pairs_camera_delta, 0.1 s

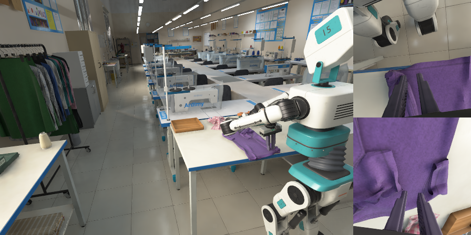R 496 108 1549, -42 68 60, -91 -29 -31, 22. L 634 205 1293, 21 89 40, -96 27 -11, 21. Base. Camera 743, -5 -93 -37

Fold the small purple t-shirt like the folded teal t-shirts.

R: position x=-2 y=+0 z=+0 rotation rx=-0.2 ry=-0.3 rz=+0.6 | L: position x=-1 y=+1 z=-1 rotation rx=-0.4 ry=+0.1 rz=+1.0 grip=+3 | base forward=+0 left=+0 turn_left=+0.0
